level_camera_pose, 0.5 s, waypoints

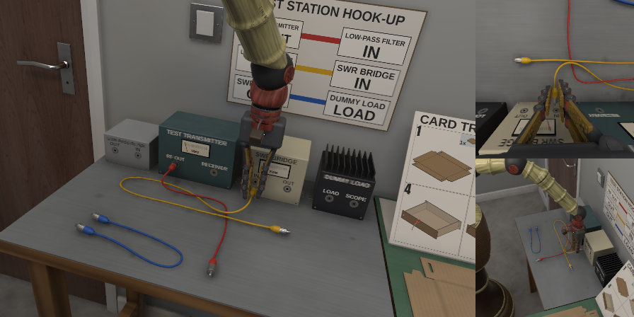R 85 438 694, 0 100 0, -98 0 20, 13. Camera 495, 5 46 88, 99 -11 0
R521610424500600500402500520013

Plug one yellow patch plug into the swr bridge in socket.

R521609425500600500402500518000
